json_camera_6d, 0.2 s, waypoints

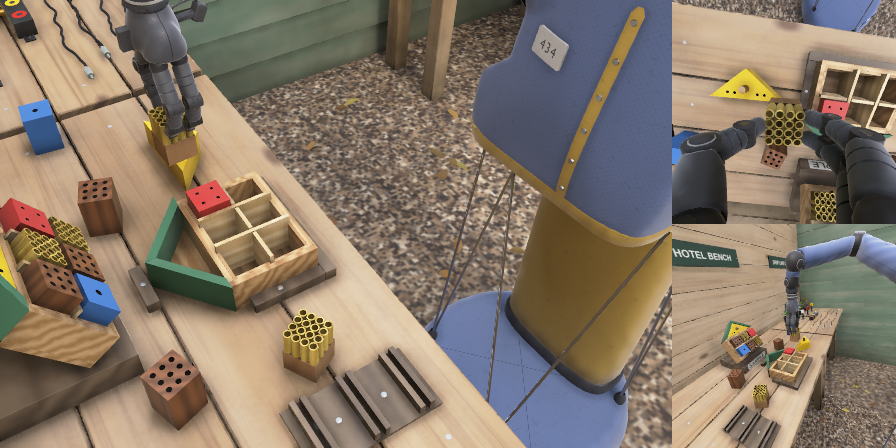R -255 -173 1022, -2 69 72, 59 59 -55, 46, tips 0 -35 176, 15 34 178, -15 34 178. Camera 797, 1 -69 -72
{"arm": {"position": [-0.255, -0.173, 1.022], "rotation": [0.807, -0.417, 0.418, 0.591, 0.588, -0.553], "gripper": 0.046, "thumb": [0.000, -0.035, 0.176], "index": [0.015, 0.034, 0.178], "middle": [-0.015, 0.034, 0.178]}}

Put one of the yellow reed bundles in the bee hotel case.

{"arm": {"position": [-0.201, -0.153, 1.004], "rotation": [0.834, -0.397, 0.384, 0.552, 0.602, -0.577], "gripper": 0.031, "thumb": [0.000, -0.020, 0.173], "index": [0.015, 0.022, 0.175], "middle": [-0.015, 0.022, 0.175]}}
